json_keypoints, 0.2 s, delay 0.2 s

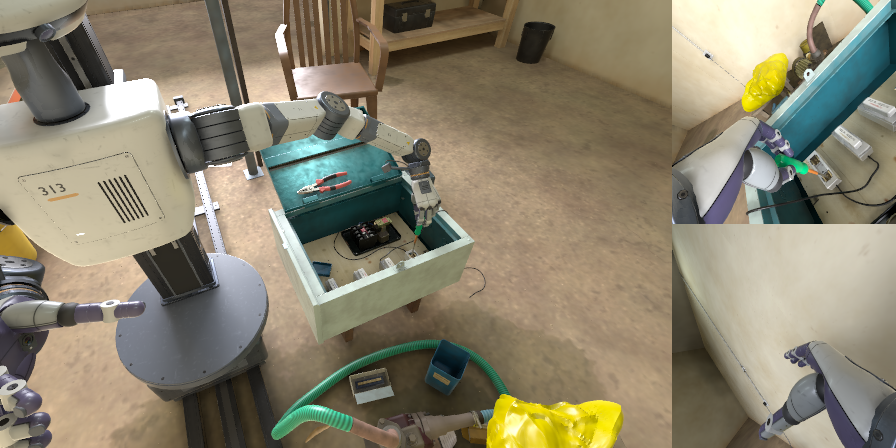R 498 53 923, 46 89 1, 80 -43 41, 96, tips 15 -12 123, 21 106 124, 4 106 125, -13 107 122, -28 104 102. L 76 755 398, 7 3 -100, -98 18 -7, 11, tips 15 -33 124, 23 -57 125, 6 -61 126, -10 -41 62, -21 -40 56. Base. Camera 702 199 1200, -65 27 -71, 41 91 -2
{"right": {"points": [442.3, -53.4, 921.1, 451.4, 77.7, 898.9, 544.7, 28.0, 946.6], "thumb": [15.0, -12.0, 123.1], "index": [21.1, 105.6, 124.2], "middle": [4.0, 106.3, 125.3], "ring": [-12.5, 106.7, 121.6], "little": [-28.1, 104.4, 102.2]}, "left": {"points": [67.1, 751.5, 517.6, 60.7, 758.2, 397.0, 91.2, 752.5, 399.0], "thumb": [15.0, -33.0, 124.3], "index": [22.9, -57.4, 125.0], "middle": [6.2, -60.9, 126.0], "ring": [-9.7, -41.2, 61.8], "little": [-21.1, -40.3, 55.9]}, "base": [0.0, 0.0, 0.000]}

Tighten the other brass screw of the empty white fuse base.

{"right": {"points": [442.4, -53.0, 921.2, 451.5, 78.1, 898.9, 544.8, 28.4, 946.6]}, "left": {"points": [65.4, 750.7, 520.5, 65.1, 755.3, 400.1, 84.7, 751.6, 401.6], "thumb": [14.1, -36.0, 124.3], "index": [22.8, -57.0, 124.9], "middle": [6.1, -57.7, 125.0], "ring": [-10.0, -41.2, 60.9], "little": [-21.5, -40.3, 55.1]}}
